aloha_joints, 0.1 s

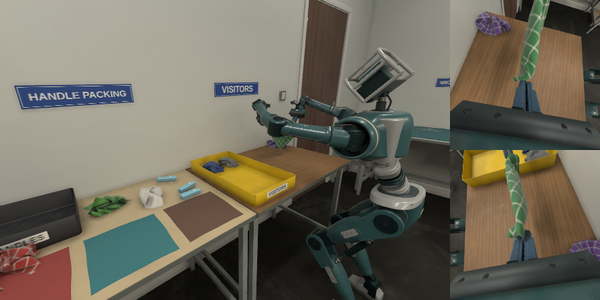R joints 90 32 -66 64 -69 90 -54, 575 -129 1008, 0 61 -80, 100 0 0, 2. L joints 97 33 -80 65 -59 84 -55, 571 113 1008, -1 -60 -80, -100 1 0, 2. Torso joints 287. Base. Camera -278 1157 1287, 75 -58 -30, -62 -79 -2
[1.689, 0.570, -1.397, 1.139, -1.038, 1.465, -0.964, 0.02, 1.567, 0.561, -1.154, 1.123, -1.210, 1.577, -0.941, 0.02, 0.287, 0.000, 0.000, 0.000]

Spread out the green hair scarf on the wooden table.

[1.648, 0.582, -1.410, 1.169, -1.062, 1.427, -0.975, 0.04, 1.539, 0.581, -1.200, 1.158, -1.209, 1.523, -0.956, 0.00, 0.287, 0.000, 0.000, 0.000]
